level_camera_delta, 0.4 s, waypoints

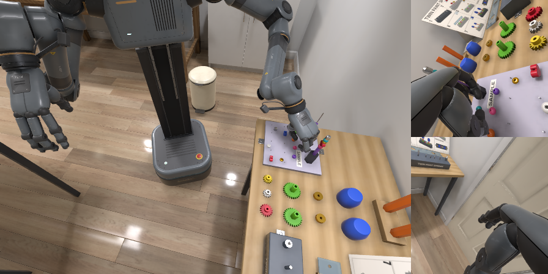R -355 361 299, 0 100 0, 21 0 -98, 96, tips 17 -13 122, 29 106 123, 6 107 125, -18 107 121. L 326 587 388, 24 97 3, -43 8 90, 8, tips 17 -29 107, 25 -64 109, 6 -44 75, -13 -40 67. Base. Camera 639, -2 81 58, 100 2 0

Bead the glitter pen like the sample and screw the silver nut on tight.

R500500500 L503538501500498498501t500500500i500500500m500500500r500500500
